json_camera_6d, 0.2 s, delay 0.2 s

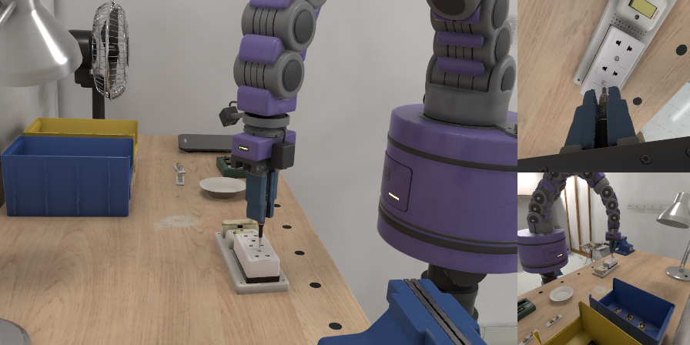R 2 58 910, -6 95 30, 62 -20 76, 14. Base. Camera 443, 6 -95 -29
{"arm": {"position": [0.002, 0.058, 0.910], "rotation": [-0.782, -0.228, 0.580, 0.620, -0.198, 0.759], "gripper": 0.014}, "base": [0.000, 0.000, 0.000]}

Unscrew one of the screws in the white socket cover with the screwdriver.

{"arm": {"position": [0.006, 0.057, 0.910], "rotation": [0.033, -0.295, 0.955, 0.998, 0.063, -0.015], "gripper": 0.004}, "base": [0.000, 0.000, 0.000]}
